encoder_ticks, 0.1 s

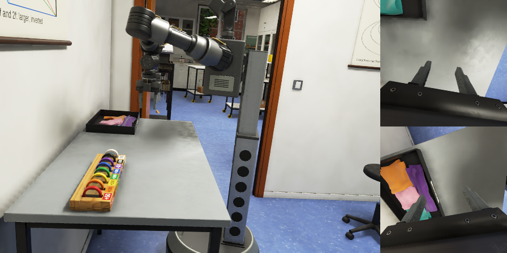R joints 108 13 -109 110 -70 11 84, 473 -94 192, 1 1 -100, -98 -20 -1, 85. L joints 112 40 -115 138 -70 4 98, 381 258 182, 0 0 -100, -100 -5 0, 56. Torso joints 804. Base. Camera -24 1655 464, 13 -96 -25, -98 -16 9
3278,2201,809,3295,1249,2176,3000,85,3325,2498,735,3619,1250,2090,3163,56,804,0,0,2048

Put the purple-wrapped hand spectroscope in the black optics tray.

3304,2243,797,3382,1263,2174,3043,85,3325,2499,735,3620,1249,2091,3162,56,803,0,0,2048
